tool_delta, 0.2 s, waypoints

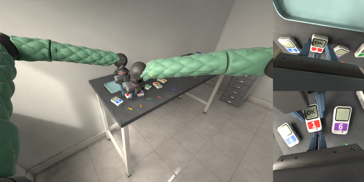R -25 407 555, -17 94 29, 86 0 52, 5. L -63 411 606, 18 94 -29, 86 0 51, 44. Camera 429, 0 55 83, 100 0 0

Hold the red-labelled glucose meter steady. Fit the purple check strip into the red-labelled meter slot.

R501500500500500500515 L500500500500500500495
